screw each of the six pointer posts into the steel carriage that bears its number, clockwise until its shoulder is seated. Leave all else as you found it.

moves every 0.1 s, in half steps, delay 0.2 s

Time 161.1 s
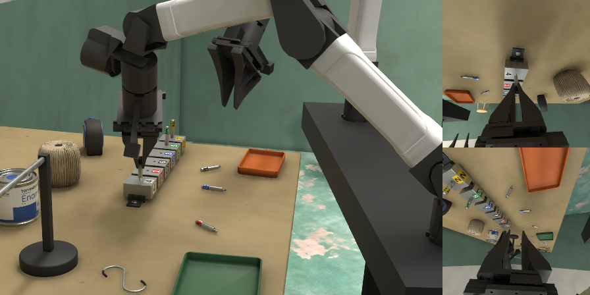C518 R508580557468580448583497444024 L470597520500588547400502496007

L499508497501504498500
hold
hold
L499508497501502498511
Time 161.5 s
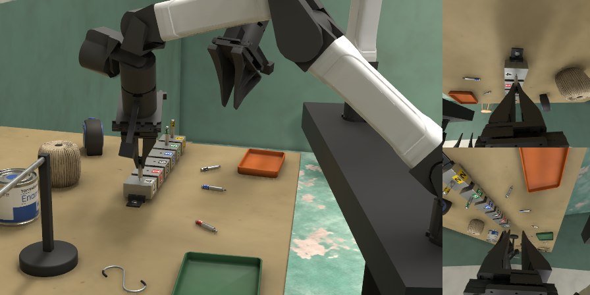C518 R508580557468580448583497444024 L470597520502588547400502499007

hold
hold
hold
L500504500500496500500
L500496504499490502500
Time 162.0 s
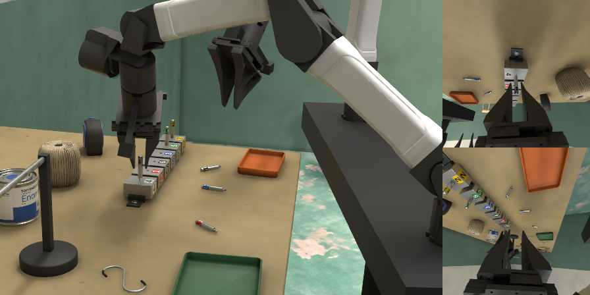C518 R508580557468580448583497444024 L470597520502588547400502500018

L499490502497484503500
L499484502496480505500
L498480506498478506500
L498478506498474506500
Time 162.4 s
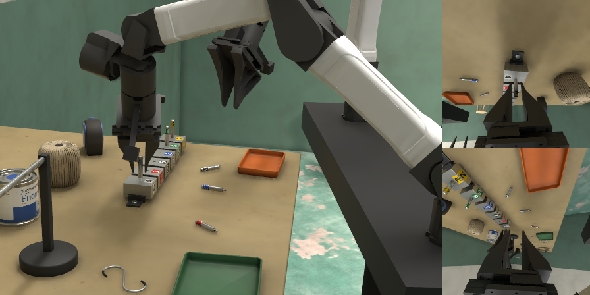C518 R508580557468580448583497444024 L470599520498589545400502490018

L496480505498464506500
L499484502496452505500
L497488501492432503500
L498488499491408500500
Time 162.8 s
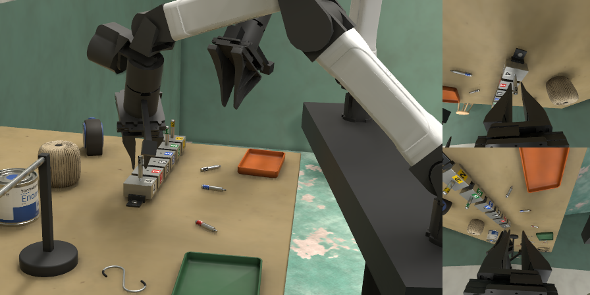C518 R508580557468580448583497444024 L469597521486590541406500467018

L500492500492390499500
L503498497494382493500
L503500499499390493500
L499500502501408494500
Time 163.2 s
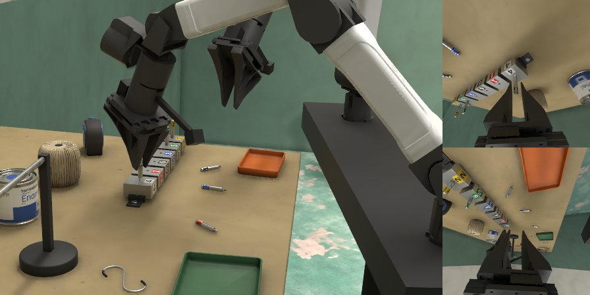C518 R508580557468580448583497444024 L470598520468593518449499414018

L496506498503422493500
L497510492503432493500
L500514491504442491500
L500510491503446493500
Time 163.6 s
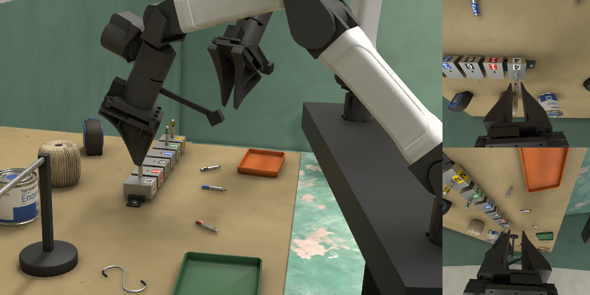C518 R508580557468580448583497444024 L469596519467594500508503400018

L497508492502458494500
L497506492501476498500
hold
hold
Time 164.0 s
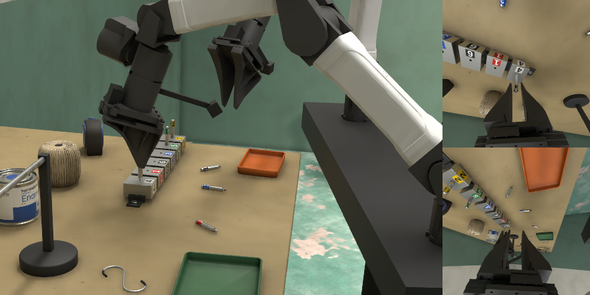C518 R508580557468580448583497444024 L469596519470595495529505405018

hold
L501504503497544501482
L504502511495590502500
L503498508492618503500
L500490509493626506500
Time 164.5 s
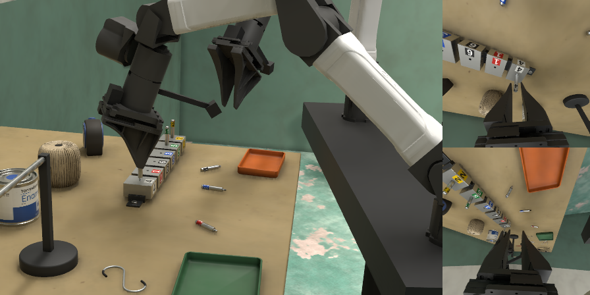C518 R508580557468580448583497444024 L470598520470595502502503400018

L498484510494628508500
L500480511494628508500
L499478508494624508500
L499478508494604508511
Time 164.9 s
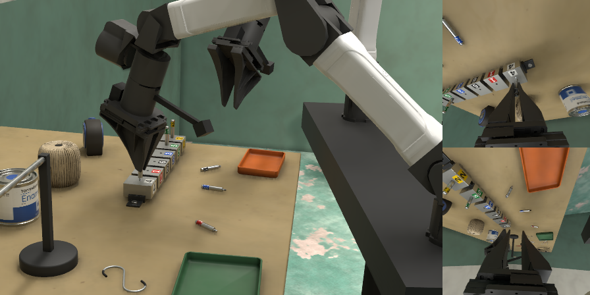C518 R508580557468580448583497444024 L470598520478595521425497433007

L499480506498528506500
L498486504501448503500
L495490502506396501500
L497488501509376500500
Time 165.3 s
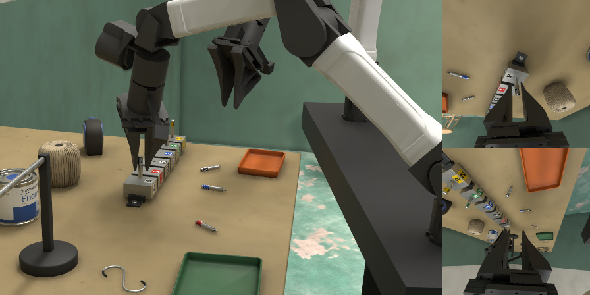C518 R508580557468580448583497444024 L470598520484596525408495461018

L501484503509374500500
L502482501509374500500
L500480500511378500500
L498480504510396502482
